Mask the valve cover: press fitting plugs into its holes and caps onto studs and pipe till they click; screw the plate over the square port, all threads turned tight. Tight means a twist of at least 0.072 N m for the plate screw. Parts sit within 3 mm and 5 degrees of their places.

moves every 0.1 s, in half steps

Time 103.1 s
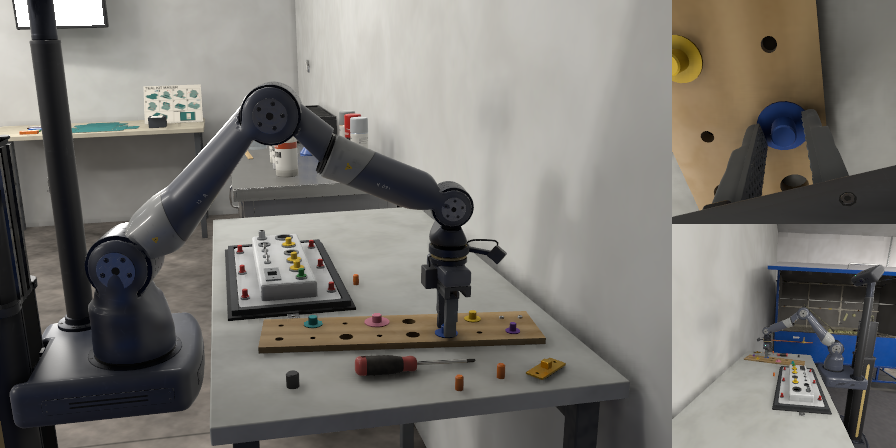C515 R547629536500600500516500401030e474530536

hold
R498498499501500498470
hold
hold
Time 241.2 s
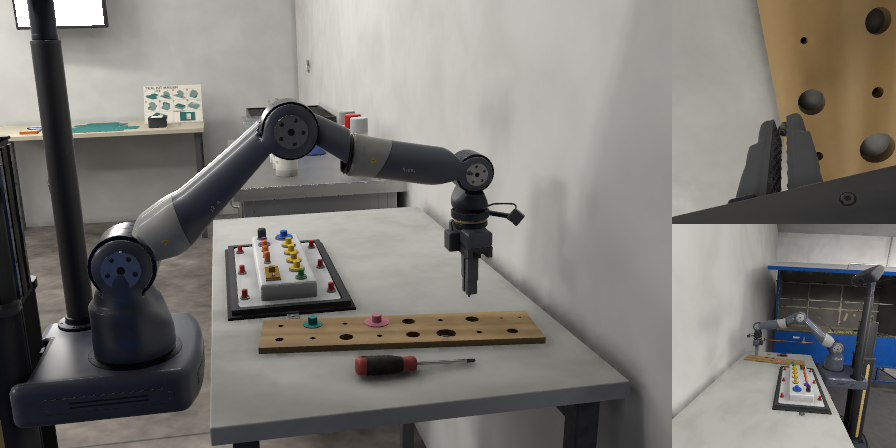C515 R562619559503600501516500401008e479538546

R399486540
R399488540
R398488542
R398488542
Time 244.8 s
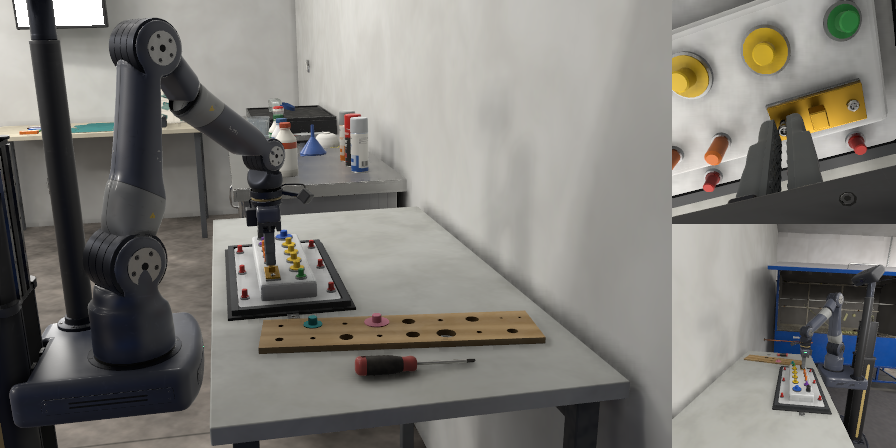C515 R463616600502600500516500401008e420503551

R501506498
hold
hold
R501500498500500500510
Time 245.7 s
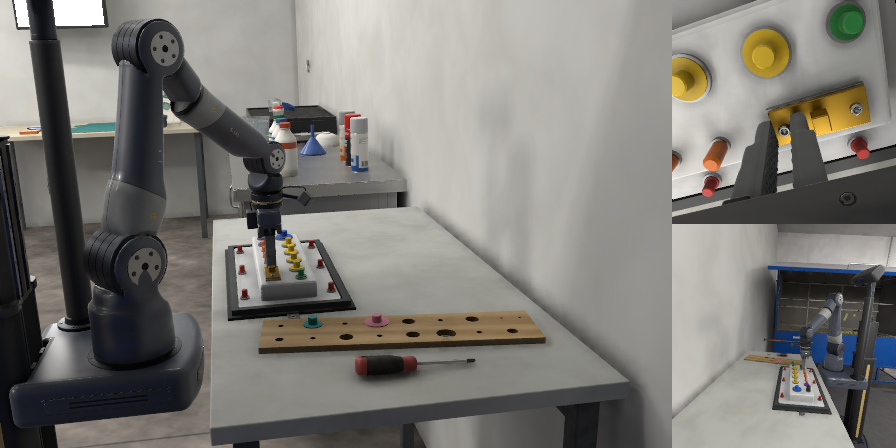C515 R463617600502600500516500401013e421503552

R499500497499476502500
R501500498499434502500
R499500497499406502500
R499500497502396501500
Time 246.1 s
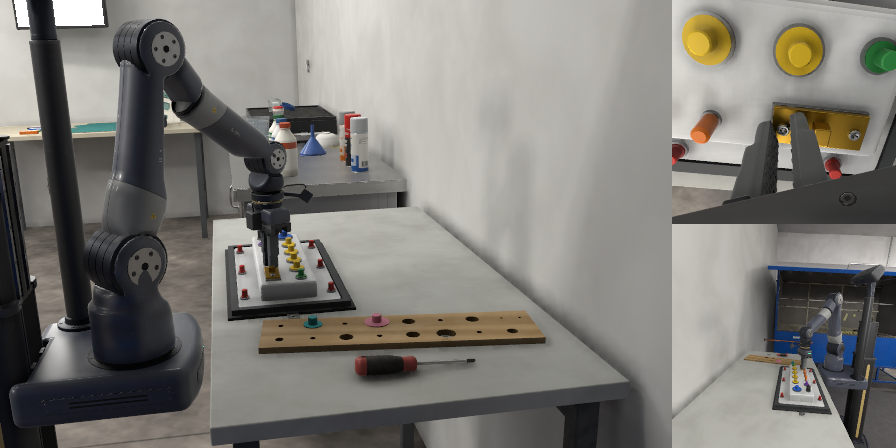C515 R463618600500600500562499422013e421503552

R501500498502410501500
R500498500500436500500
R498498499500456500500
R499498497500464500500
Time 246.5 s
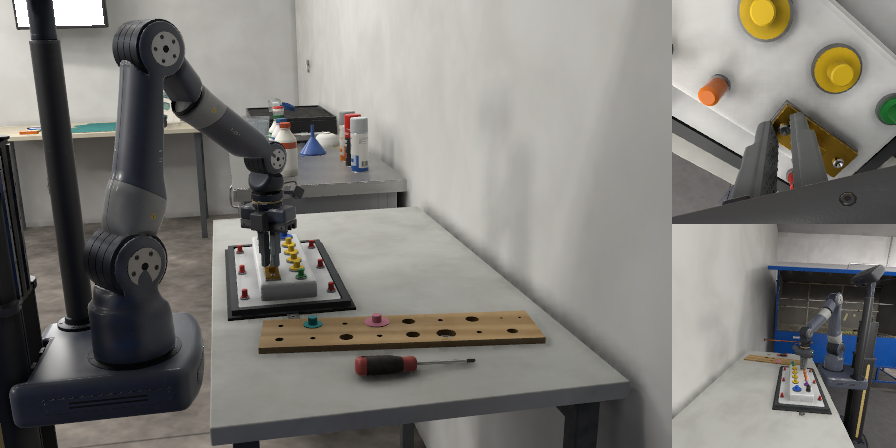C515 R463617600500600500589500455013e421503552

R501500498500466500500
R501500498500466500500
R501500498500450500500
R499498497500420500500
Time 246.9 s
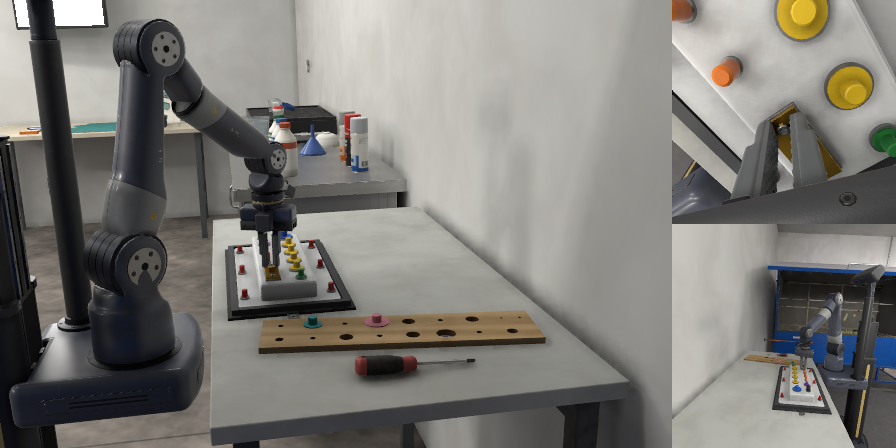C515 R463618600501600500600499491013e421503552

R498498499500400500500
R498498499502394501500
R501500498502394501500
R501500498500392500500
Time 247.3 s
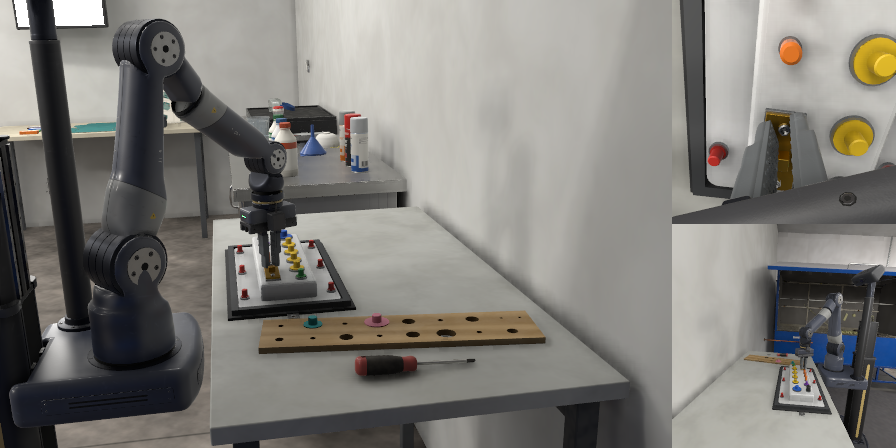C515 R463617600500600500582499557013e421503552

R501500498500394500500
R501498498500394500500
R499498497500394500500
R498500499500394500500
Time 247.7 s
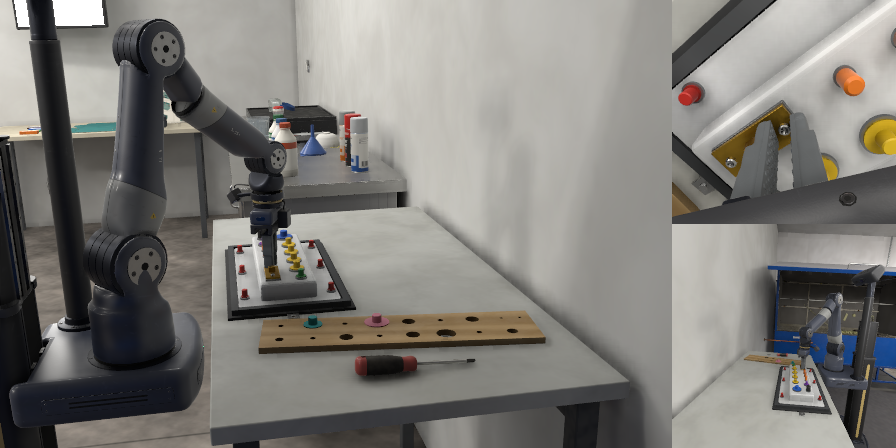C515 R463617600501600500518500598013e421503552

R498500499502392501500
R501500498502392501500
R501498498500418500500
R501498498500458500500
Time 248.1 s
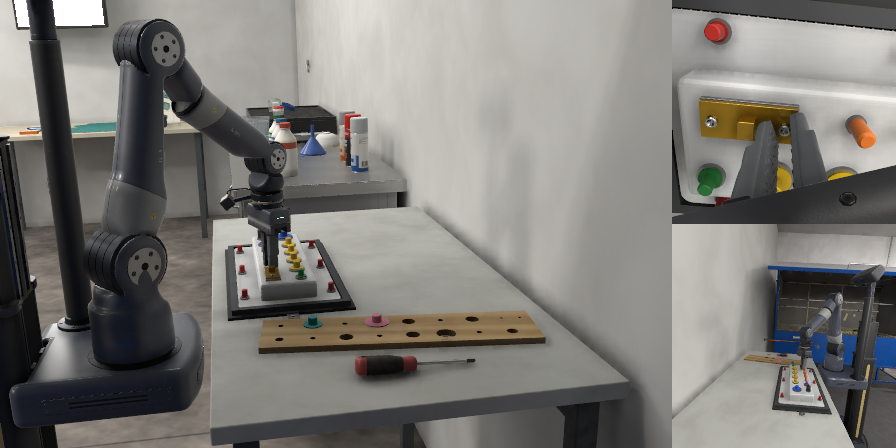C515 R463617600501600500447500585013e421503552

hold
hold
hold
R499500497
R499502497500500500487
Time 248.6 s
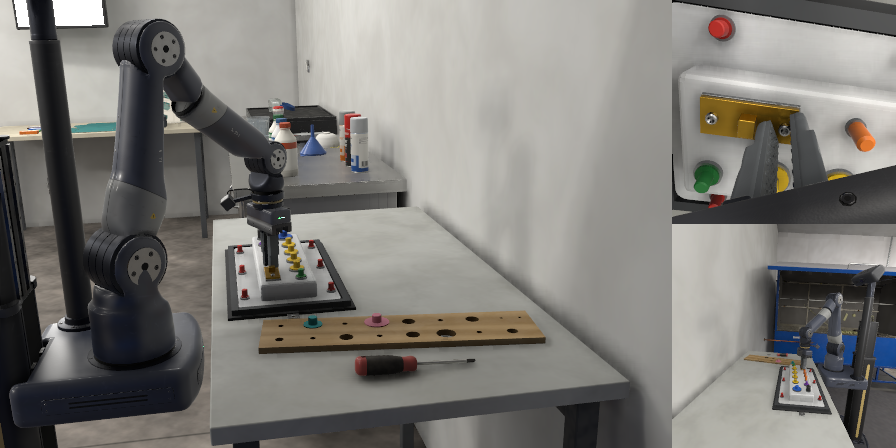C515 R463617600500600500443500582013e421503552

hold
hold
hold
R501500498500508500500
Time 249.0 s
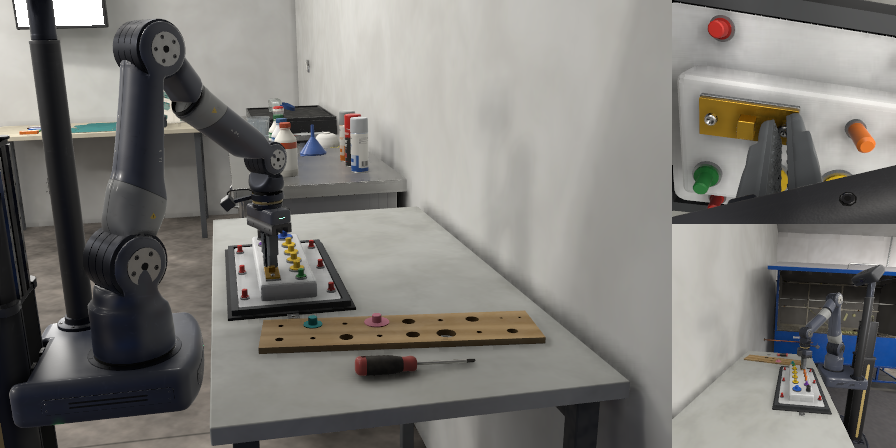C515 R463618600500600500443500582008e421503552

R501500498500546500500
R501500498500588500500
R501498498500608500500
R501498498498610499500
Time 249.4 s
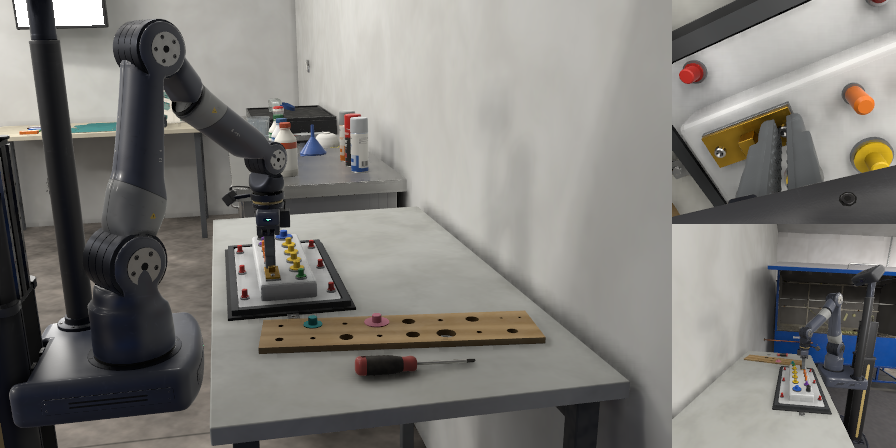C515 R463618600500600500504500600008e421503552

R501498498498612499500
R501498498501606498500
R501498498501580498500
R501498498500552500500
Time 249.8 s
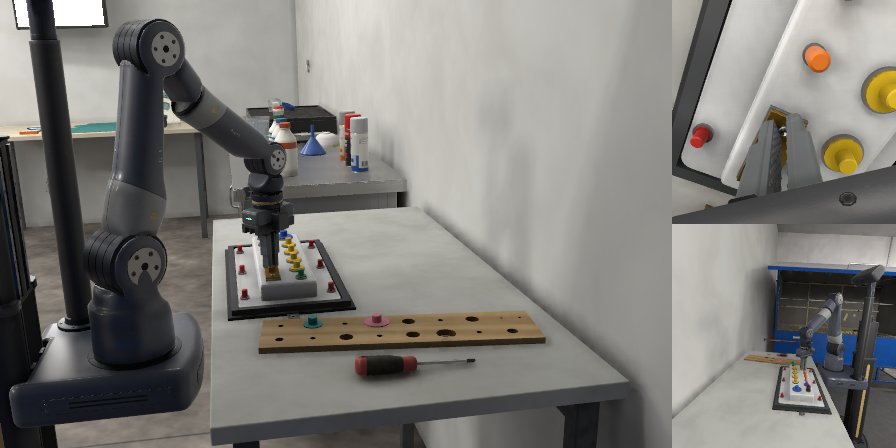C515 R463618600501600500565499576008e421503552

R499498497500540500500
R499498497500538500500
R499498497500536500500
R499498497500540500500
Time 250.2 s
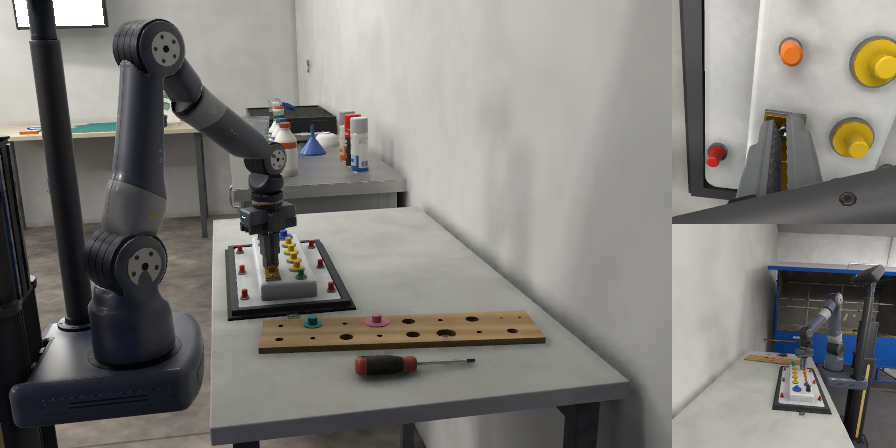C515 R463618600501600501584499554008e421503552

R499498497498566499500
R499498497498594499500
R499498497500606500500
R499498497500610500500
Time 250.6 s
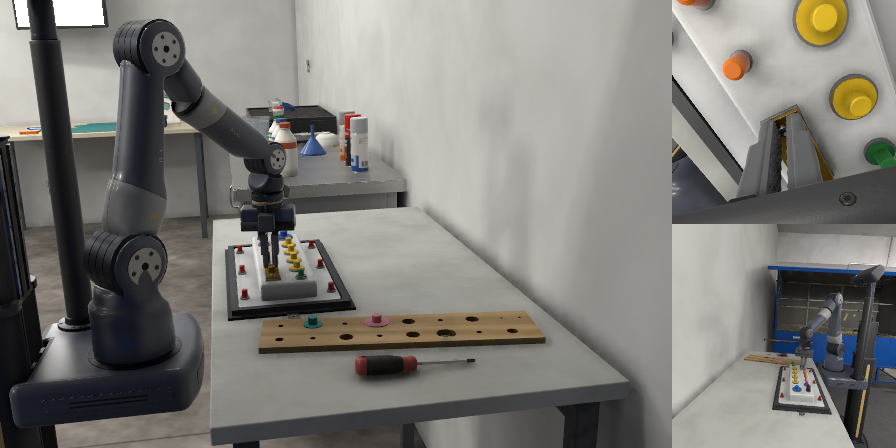C515 R463618600501600500600499498008e421503552

R499498497500610500500
R499498497500606500500
R499498497500582500500
R499498497500552500500
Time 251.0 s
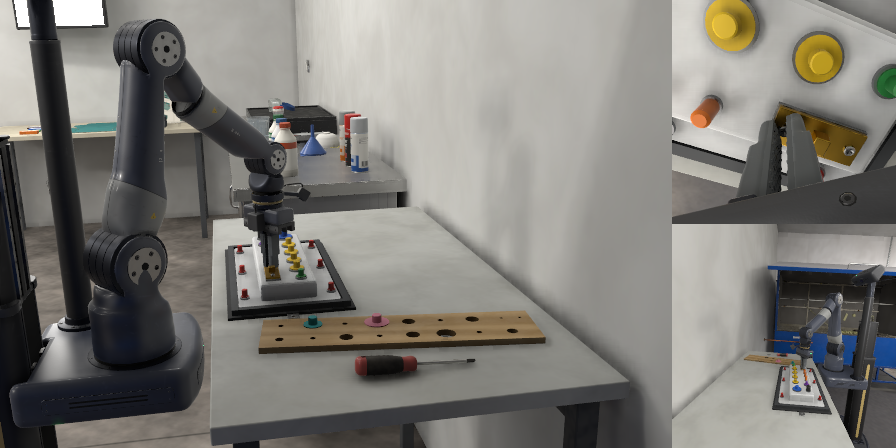C515 R463618600501600500570500429008e421503552

R499498497500540500500
R499498497500536500500
R499498497500536500500
R499498497500542500500
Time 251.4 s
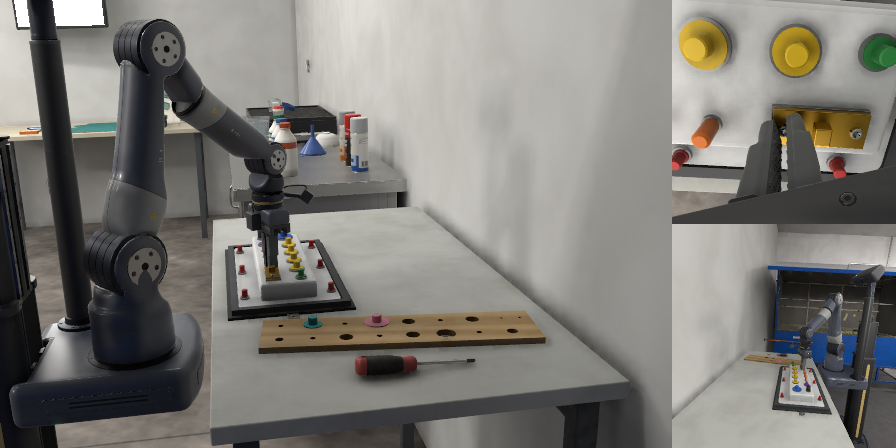C515 R463618600501600500551500414008e421503552

R499498497500566500500
R499498497500594500500
R499498497500608500500
R499498497500610500500
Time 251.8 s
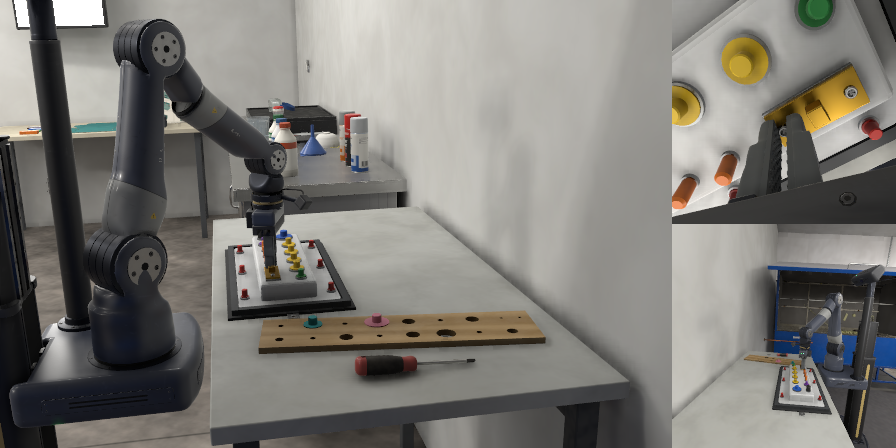C515 R463618600501600500480500402008e421503552

R499498497500610500500
R499498497500606500500
R498498499500580500500
R498498499500554500500
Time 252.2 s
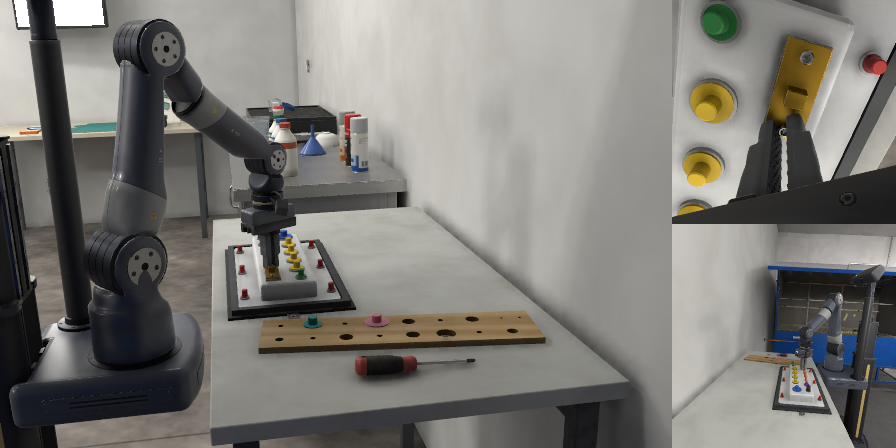C515 R463618600501600500423501436008e421503552

R498498499500540500500
R498498499500538500500
R498498499500536500500
R498498499500540500500
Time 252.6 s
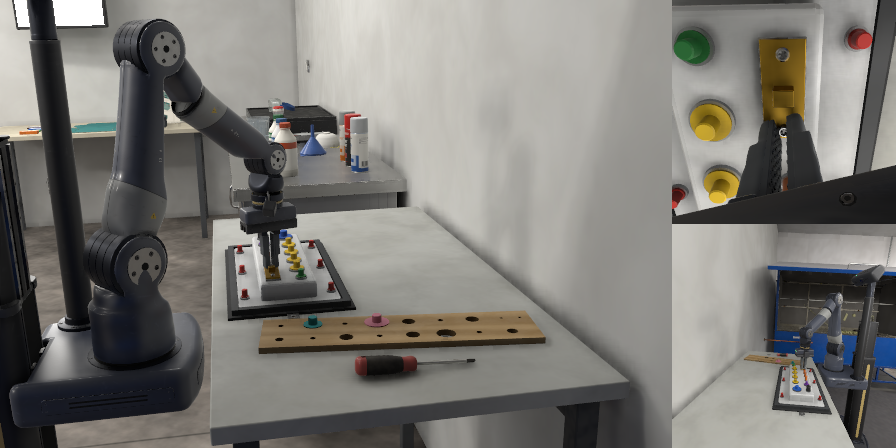C515 R463618600501600500408501461008e421503552

R498498499500566500500
R498498499500594500500
R498498499500608500500
R498498499500602500500
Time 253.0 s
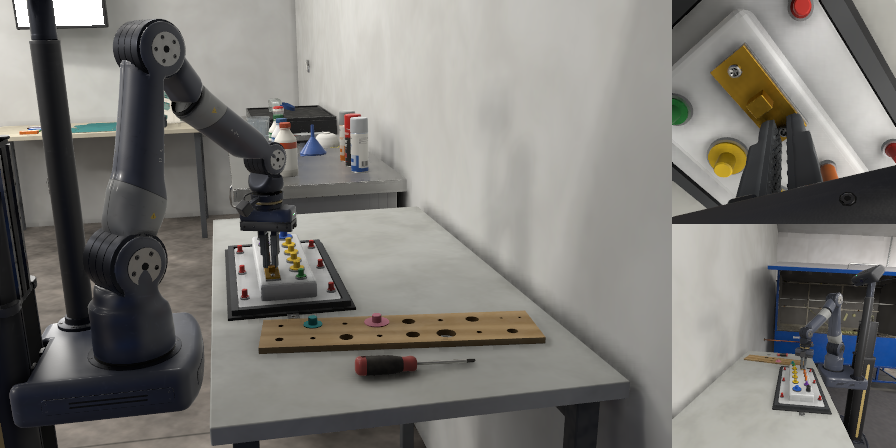C515 R463618600501600500404501528008e421503552

R501498498500566500500
hold
R501498498500504500500
hold
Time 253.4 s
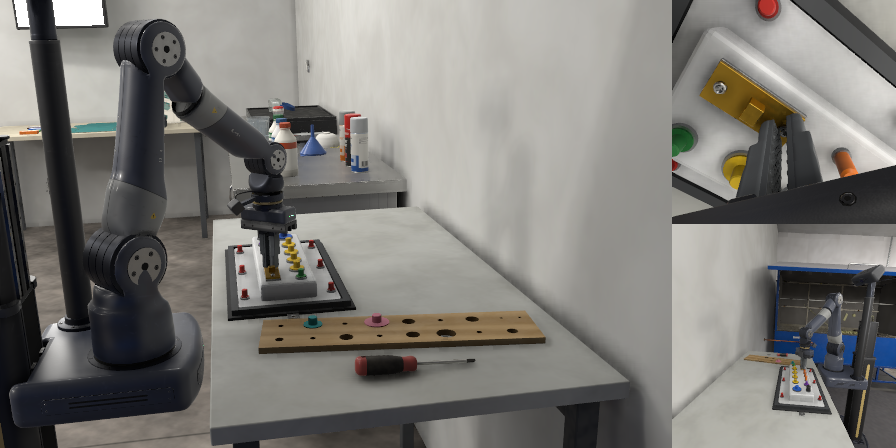C515 R463618600501600500411501546008e421503552

R500498500500500500510
R500498500500500500505
R499498497
hold
